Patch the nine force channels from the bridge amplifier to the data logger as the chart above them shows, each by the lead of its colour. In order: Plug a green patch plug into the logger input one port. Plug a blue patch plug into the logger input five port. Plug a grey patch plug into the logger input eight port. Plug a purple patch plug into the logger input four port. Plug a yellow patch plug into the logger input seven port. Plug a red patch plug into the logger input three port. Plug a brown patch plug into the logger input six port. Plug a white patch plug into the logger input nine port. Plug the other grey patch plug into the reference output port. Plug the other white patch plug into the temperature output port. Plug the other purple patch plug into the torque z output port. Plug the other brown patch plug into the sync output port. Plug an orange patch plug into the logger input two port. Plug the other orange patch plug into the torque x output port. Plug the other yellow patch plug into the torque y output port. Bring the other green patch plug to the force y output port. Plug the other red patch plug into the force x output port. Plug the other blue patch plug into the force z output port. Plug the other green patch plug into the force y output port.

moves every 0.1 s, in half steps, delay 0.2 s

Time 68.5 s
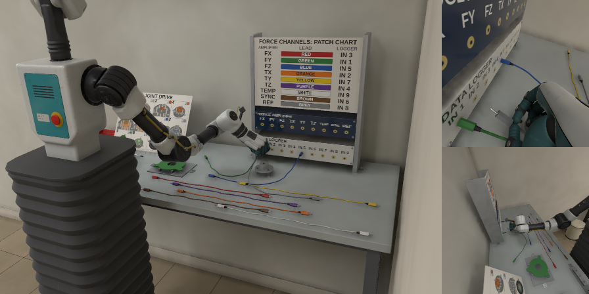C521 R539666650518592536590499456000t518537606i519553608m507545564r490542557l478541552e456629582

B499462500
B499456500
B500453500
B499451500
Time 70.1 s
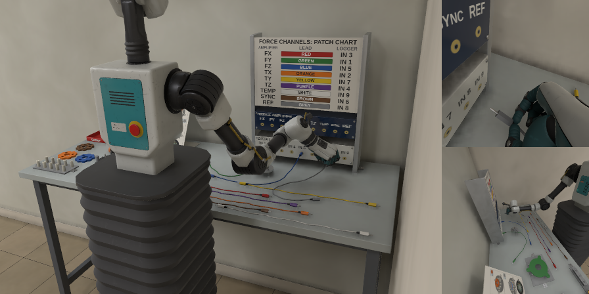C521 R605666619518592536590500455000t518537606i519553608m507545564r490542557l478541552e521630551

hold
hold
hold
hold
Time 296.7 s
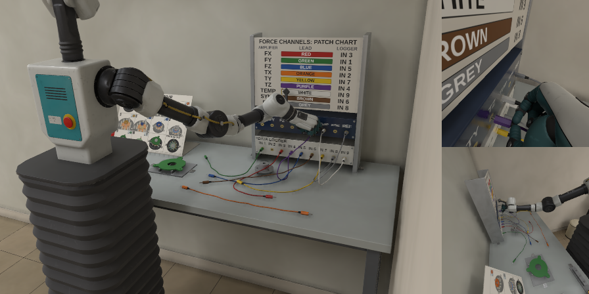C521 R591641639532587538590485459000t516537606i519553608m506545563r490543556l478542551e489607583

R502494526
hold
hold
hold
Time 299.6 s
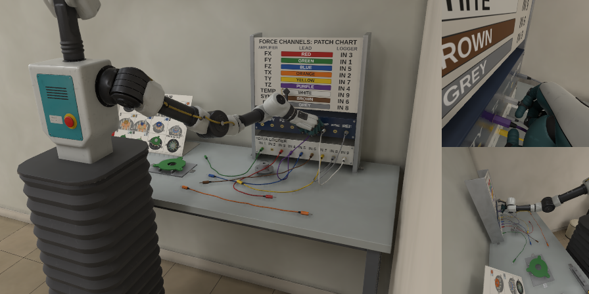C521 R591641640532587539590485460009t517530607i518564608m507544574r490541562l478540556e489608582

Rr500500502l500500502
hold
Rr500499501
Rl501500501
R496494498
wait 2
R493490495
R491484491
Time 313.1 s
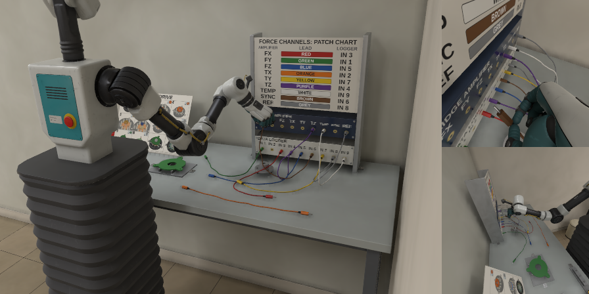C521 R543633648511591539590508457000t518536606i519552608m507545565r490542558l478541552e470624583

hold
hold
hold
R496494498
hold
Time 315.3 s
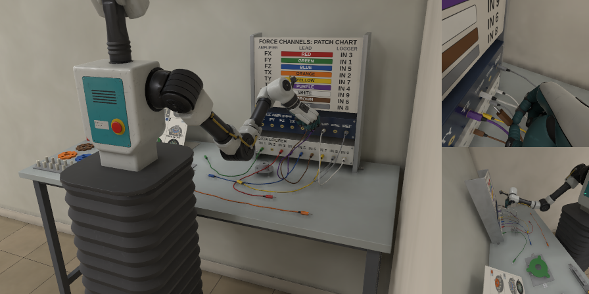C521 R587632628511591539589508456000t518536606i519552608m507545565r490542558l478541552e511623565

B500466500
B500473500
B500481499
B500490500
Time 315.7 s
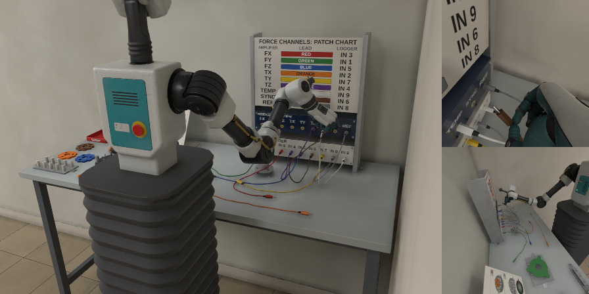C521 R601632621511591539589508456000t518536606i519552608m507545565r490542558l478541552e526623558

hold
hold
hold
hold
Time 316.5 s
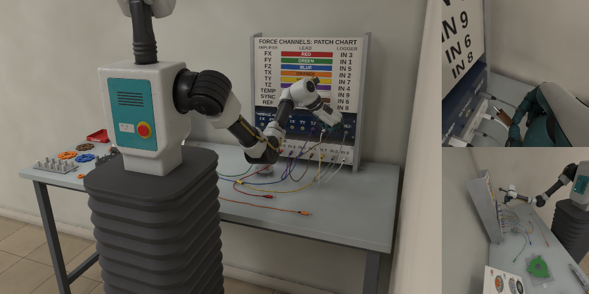C521 R605632620511591539589508456000t518536607i519552608m507545565r490542558l478541552e531623556

hold
R500502504
R505510510t500504498i501496497
R507518513
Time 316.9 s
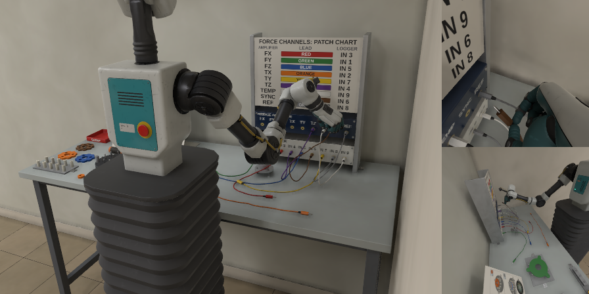C521 R605632620511591539589508456000t518536607i519552608m507545565r490542558l478541552e531623556

R508524517
R508534517502502498500
R508542519
R505542516
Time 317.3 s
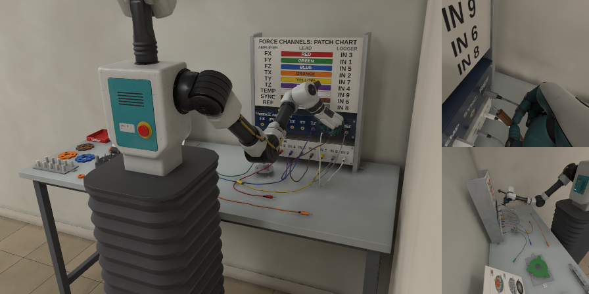C521 R607637623511591539589508456000t518536606i519552608m507545565r490542558l478541552e531622557

R503532514
R501516508
hold
hold
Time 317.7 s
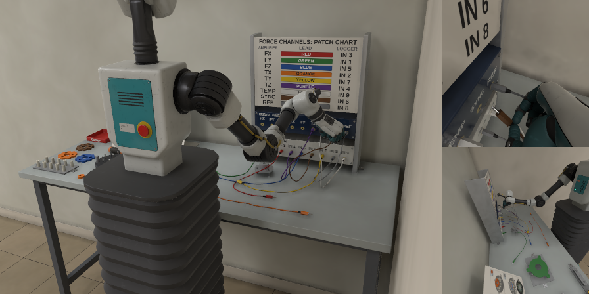C521 R608645626512591539589508455000t518536606i519552608m507545565r490542558l478541552e530622558

R496496498
hold
R498494496
R495484492
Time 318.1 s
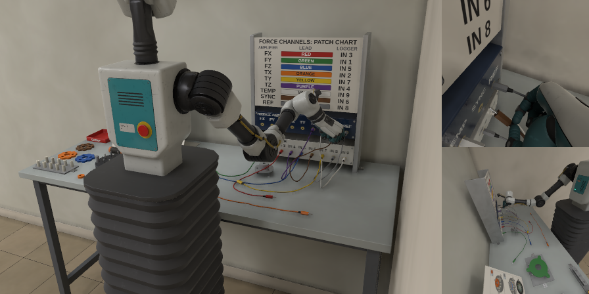C521 R608645626512591540589508455000t517536606i519552608m507545565r490542558l478541552e530622559

R493474487
R490464481
R488458473
R482460455498500500500
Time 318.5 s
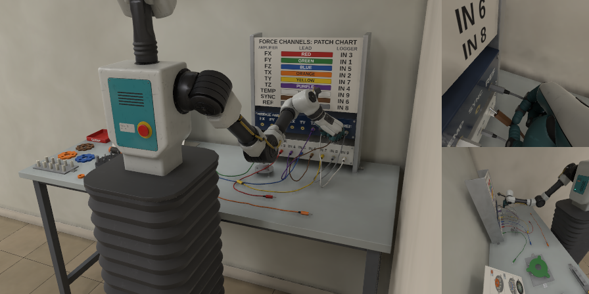C521 R608643625512591540589508455000t517536606i519552608m507545565r490542558l478541552e530622558

R479470442t501505498i501496498
R480486430496500500500
R481504427494500501500t501506497
R485516425492500501500i501494497m500500499r500500499
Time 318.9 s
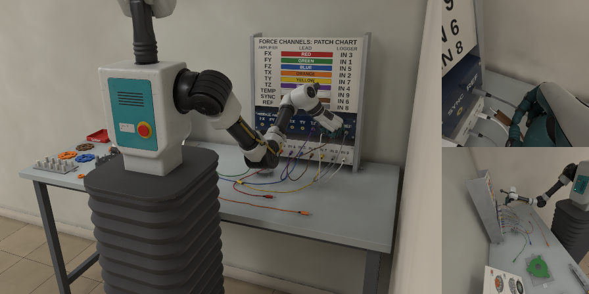C521 R604636614512591539589507455000t518536607i520552608m507545565r490542558l478541552e531627550

R488524429492502501500i501494496l500501499
R490528431492502501500t500504498i500496497
R490534433492502501500
R492538434492502501500m500500501r500500501l501499501
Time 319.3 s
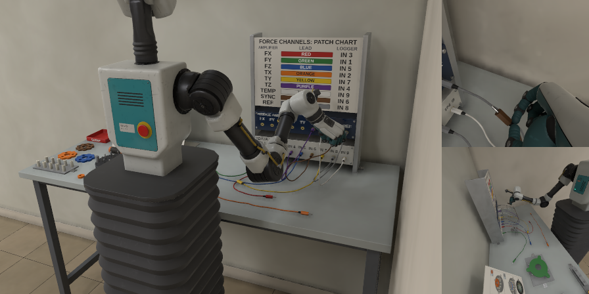C521 R602641599512593534588505454000t518537606i520552609m507545564r490542557l478542552e532633537

R494544436492502501500
R495548442492502501500
R495552446492502501500
R496556452492502501500
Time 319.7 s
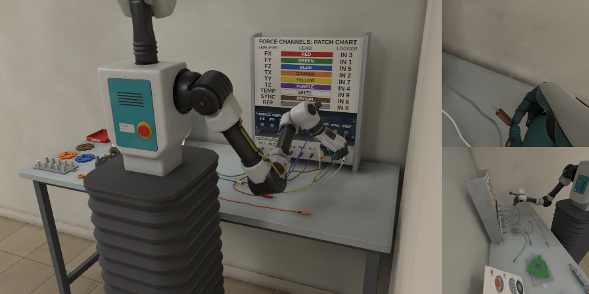C521 R601649588512595529588503453000t517537606i519552608m507545564r490542558l479541552e532635526

R498560456494500499500
R499564462494500499500
R497568464
R497568470496502500500
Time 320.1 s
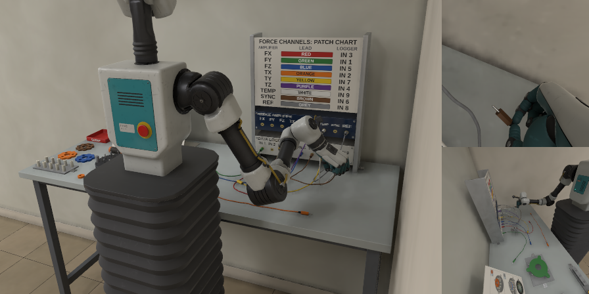C521 R601663578512596524588501452000t517537606i519552608m507545565r490542558l479541553e530637513

R498570474
R498566482
R497560488
R497544494
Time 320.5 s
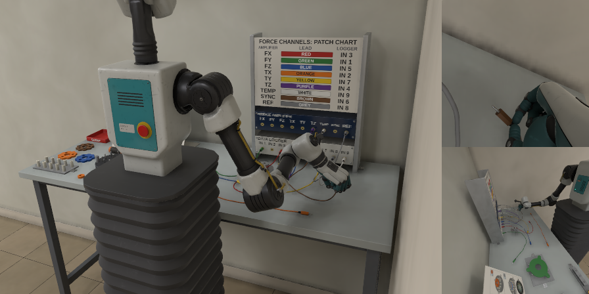C521 R601675573512597522587500451000t517537606i519552608m507545565r490542558l479541553e527638509

R498528496
R498512498
hold
hold
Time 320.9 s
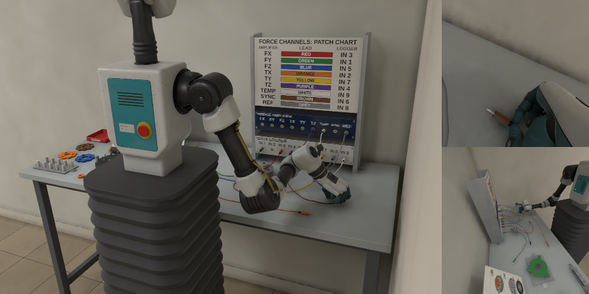C521 R601684572512597523587500451000t517537606i519552608m507545565r490542558l479541553e525639508

Rt501503499i501497498
Rt500501500i500499500
R498496502t500499500i500501500
Rt500497500i500503500
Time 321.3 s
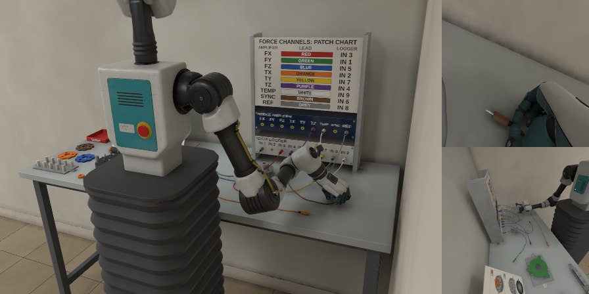C521 R601684571512597523587500451000t518537606i519552608m507545565r490542558l479541553e525639508

Rt500494500i499505500
Rt500492500i498512499m500499504r500498503l500499502
Rt500495501i499509500m500500506r500499505
Rt500498500m499500506l500499505
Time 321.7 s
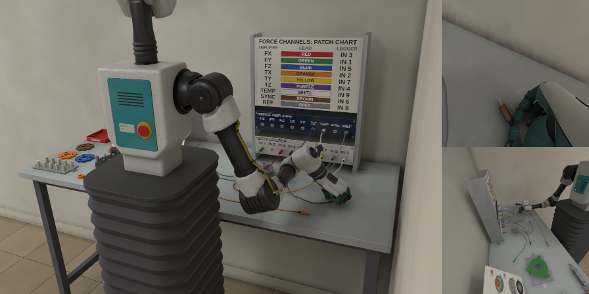C521 R601684572512597522587500451003t518533606i519557608m507545565r490542558l479541553e525640508

Rm499499505r500500504
R500498500m500499504r500500502l501499504
Rm500500502r500500502l501500502
Rm500500501r500500502
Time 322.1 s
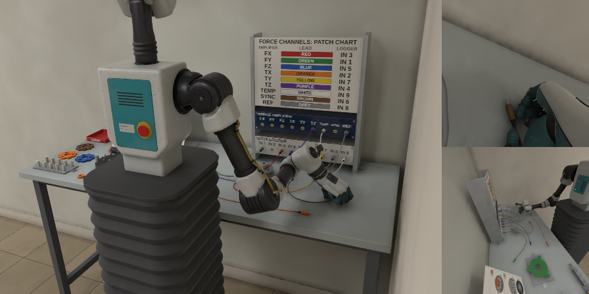C521 R601684572512597523587500451010t518529606i518564608m506544572r490541564l478539558e525640508

Rl500500501
Rr500499501
R498496502
R498490502
R498478504
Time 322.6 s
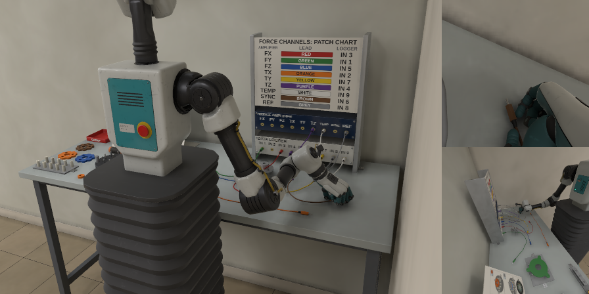C521 R601684572512597523587500451010t518529606i518564608m506543574r490541566l479539560e525639508

R498466504500500498500
R498460502
R498466500
R498480500
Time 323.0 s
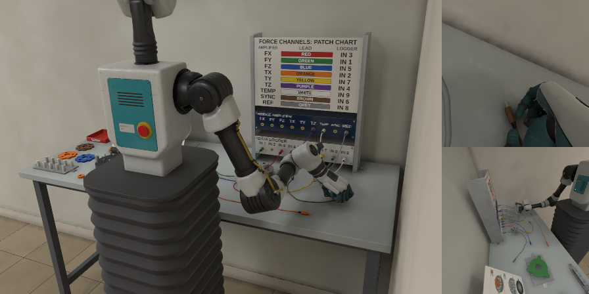C521 R601681572513597523587500451010t518529606i518564608m506543574r490540566l478539560e525639508

hold
hold
R498480502500502500500
R498466500500506500500
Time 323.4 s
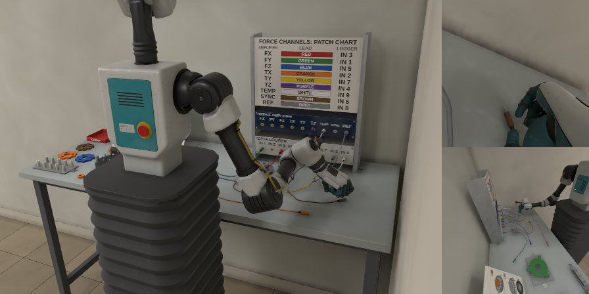C521 R601677572513597522587500451010t518529606i518564608m506543574r490540566l478539560e526639507

R498462500500516500500
R498472498498526500500
R498480500498534500500
R498488500500538500500
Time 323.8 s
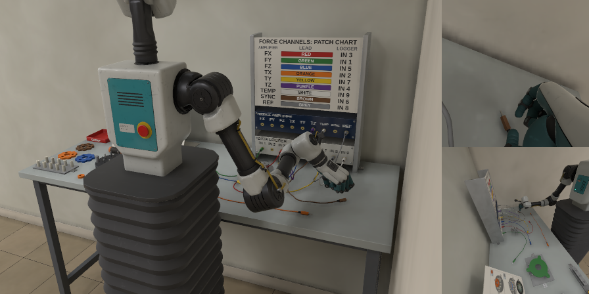C521 R601671572514597522583500445010t518529606i518564608m506543574r490540566l478539560e528638509

R498492500500540500500
R498496498500540500500
R498498498500538500500
R498502498500538500500
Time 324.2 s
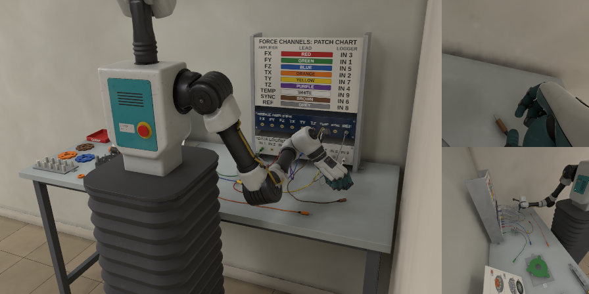C521 R601670572520597516564500423010t518529606i518564608m506543574r490540566l478539560e527638520

R498504498498540500500
R498506500498540500500
R498510500500536500500
R498514498500532500500
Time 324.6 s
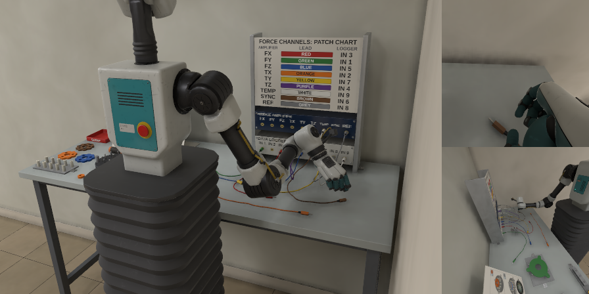C521 R601671571523597511545500411010t518529606i518564608m506543574r490540566l478539560e528637526

R496522498500524500500
R498526498500514500500
R498520498
R498506498
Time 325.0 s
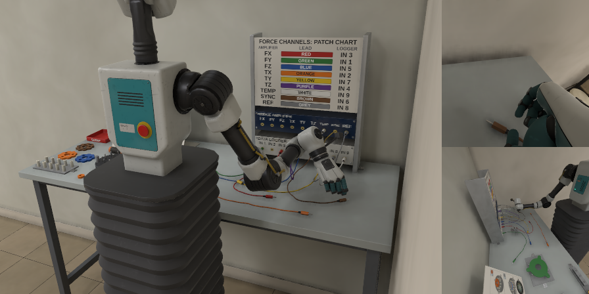C521 R601676571525597506526500403010t518529606i518564608m506543574r490540566l478539560e529635533

hold
hold
hold
R498510500500502498500
R498522498
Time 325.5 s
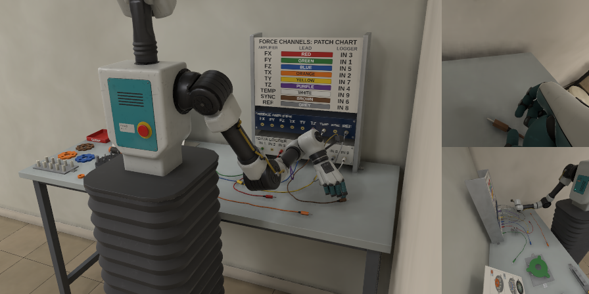C521 R601677571525597506525500403010t518529606i518564608m506543574r490540566l478539560e529635533

R498530498
R498526498
R498522500
R498514500
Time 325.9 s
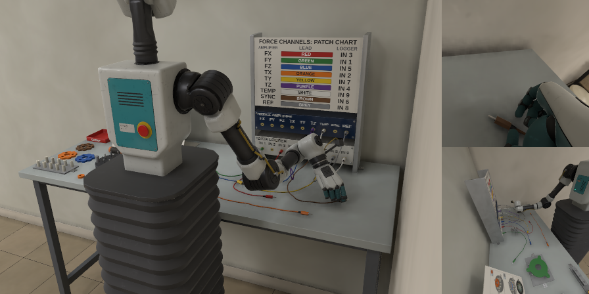C521 R601682570525597506524499403010t518529606i518564608m506543574r490540566l478539560e528635534

hold
hold
hold
hold
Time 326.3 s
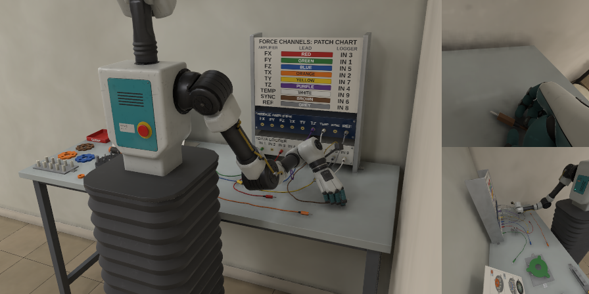C521 R602685571525597506524500403010t518529606i518564608m506543574r490540566l478539560e527635534

hold
R498498498
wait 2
Rt500505500i500495500
hold
Ri500495500
Ri501495500
Rt500501500i501495500
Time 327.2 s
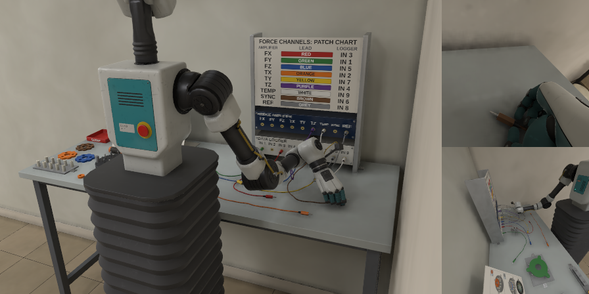C521 R602685570525597506524500403004t518533606i518560608m506543574r490540566l478539560e528635534

Rt500498500i501495500
Rt500496500i501495500
Rt500500499i500499499
Rt500505499i500497498m500500499r500500498l500500499
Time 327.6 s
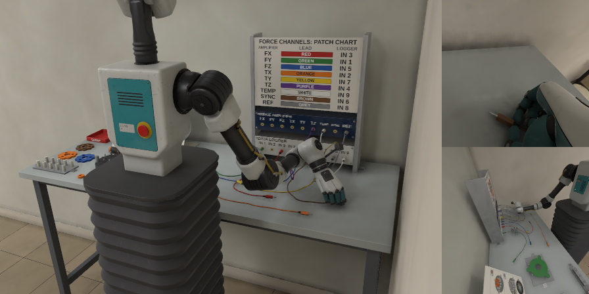C521 R602685570525597506524499403001t518533606i519555608m506543574r490540566l478539560e528635534

Rt500507498i500497497m500500497r500500497l501500497
R498496498i500496498r500500497
Rt500506498i501495498m500500497r500500497l501501497
R498496498t500504499i500497499m500500497r500500497l501501497
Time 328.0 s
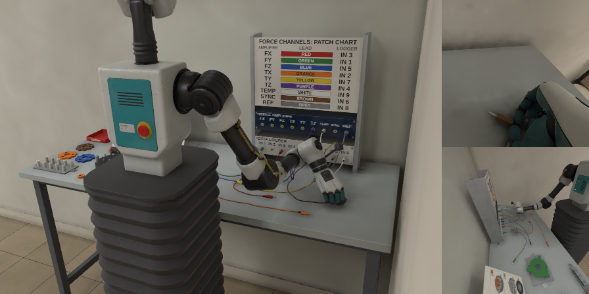C521 R602685570525597506524500403000t518535606i519553607m506543572r490540564l479539558e528635534

Rt500503499m500500497r500500497
Rm500500497r500500497l500500498
R498494500m500500497r500501498l500501498
R498478500m500501498
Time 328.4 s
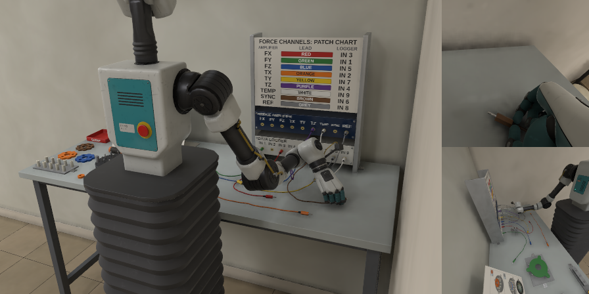C521 R601685570525597506524500403000t517536606i519552607m506543568r490540560l479540554e527635534

R498460502
R498442502502494498500t501504499m500501499r500501499
R498434504504484498500
R499428506506474497500
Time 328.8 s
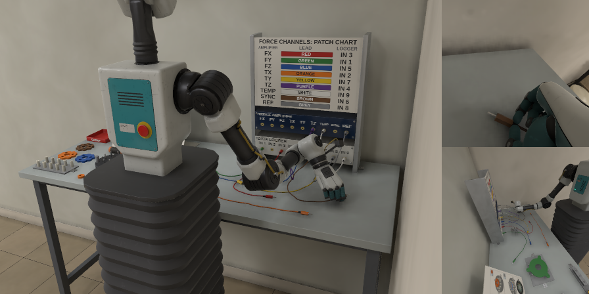C521 R601680571525597506525500403000t517536606i519552607m506544566r490541559l479541553e528635534

R499424512506466497500
R498418518506464497500
R500412524506462497500
R501412534508462497500
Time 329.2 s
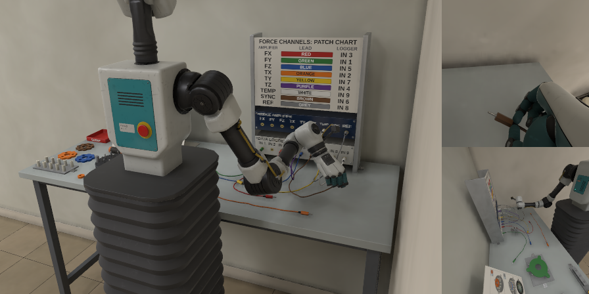C521 R602666573525596514542503409000t517536606i519553607m506545565r490541558l479541553e529636528

R500418544508462497500
R501420558508462495500
R502424570508462495500
R503432582508464497500
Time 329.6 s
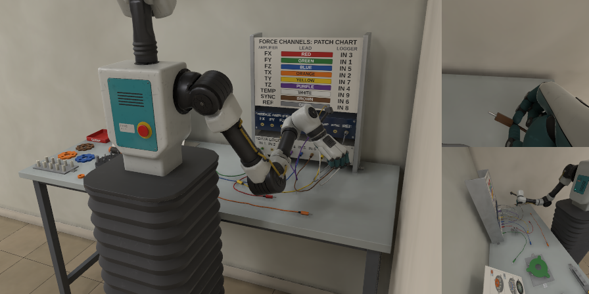C521 R602650580522594525564506423000t517536606i519553607m506545565r490541558l479541553e532635527

R504444592508466497500
R507462602506468497500
R510476606506472497500i501496499r499501500
R512486607506478497500t501505497i501495498m500500499r499501499l500500499
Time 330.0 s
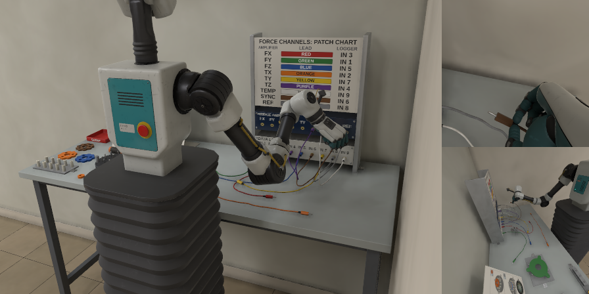C521 R603638600516593535582507443000t517536607i519553607m506545565r490541558l479541553e532630541

R516494605506482497500t501506497l500501499
R516516587t501507497i501494497m500500498r500501498
R516538563502496498500t501508496i501493496l500501499
R510546539t501509496l500500499
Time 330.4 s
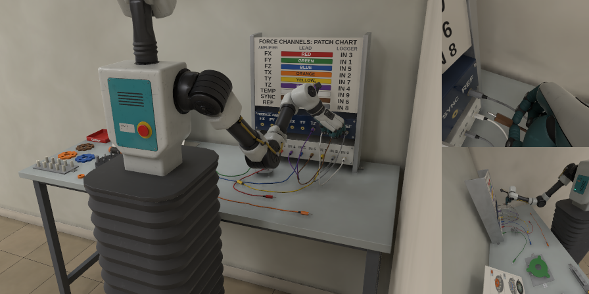C521 R607637620512592539589508454000t517536606i519552608m506545564r490542557l478542552e531623555

R506538522i502492496
R501522510502500500500
R500508502t501506497i501494497
Rt500505498i500496498
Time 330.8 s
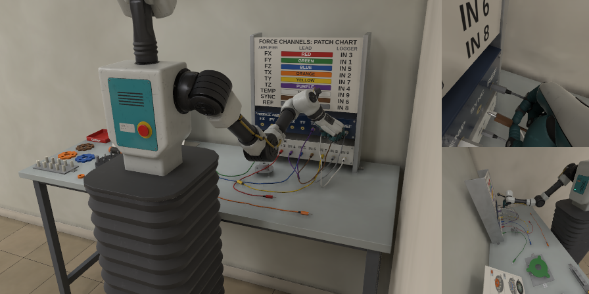C521 R608645626512591539589508455000t517536607i519552608m506545563r490543556l478542551e530622559

Rm500500501r500500501l501500501
hold
R498494502500502500500t501505497m500500502l501499501
R501490508500506500500
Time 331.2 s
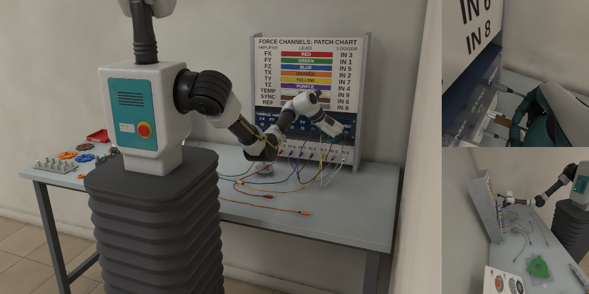C521 R609646626512591539589508455000t517536607i519552608m506545564r490543557l478542552e530622559

R501490512500508500500
R501492510
R501494508
R501494506500502500500
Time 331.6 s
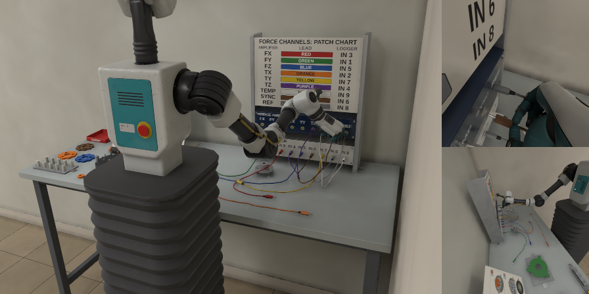C521 R609645628513591539587508452000t517536607i519552608m506545565r490543557l479541552e530619561

R498494504502500500500
R498488502504496498500
R498486498506492495500
R500484498508492495500
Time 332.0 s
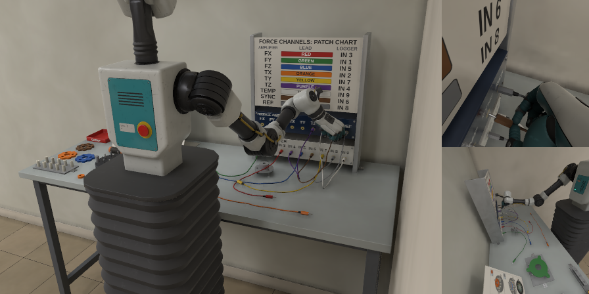C521 R610644629513591539587508452000t517536607i519552608m506545565r490543557l479541552e530618562

R498484498510492495500t501506497i501495497
R498484500510492495500
R498486502508492495500
R500492504t501507497i501493496m500500499l500501500
